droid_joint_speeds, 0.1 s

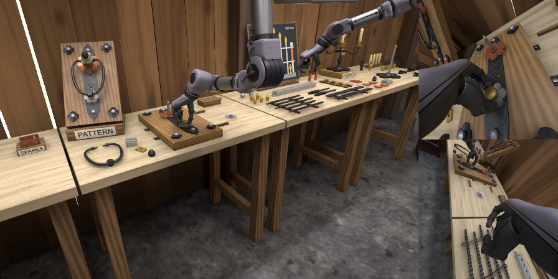R joints -56 63 138 40 -32 -12, 230 -300 1032, 0 0 -100, 62 78 0, 7, tips 15 31 109, 22 61 110, 5 44 74, -11 40 66, -27 37 60. L joints -21 3 99 -18 -45 35, 350 330 886, 0 0 -100, -91 -41 0, 35, tips 15 -22 124, 23 -72 125, 5 -72 125, -11 -40 66, -27 -38 59. Torso joints 663. Base. Camera -668 814 1323, 78 -46 -43, -52 -85 -3

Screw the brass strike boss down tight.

[0.02, -0.04, 0.01, 0.03, -0.04, -0.04, 0.93, 0.000, 0.000, 0.000, 0.000, 0.000, 0.000, 0.000, 0.000, 0.000, 0.000, 0.000, 0.000, 0.000, 0.000, 0.000, 0.39, -0.36, -0.48, -1.10, -1.01, 2.04, 0.64, -0.001, -0.011, 0.000, -0.006, 0.017, 0.000, 0.000, 0.009, -0.002, 0.000, 0.000, 0.000, 0.000, 0.000, 0.000, 0.000, 0.000, 0.000, 0.00]
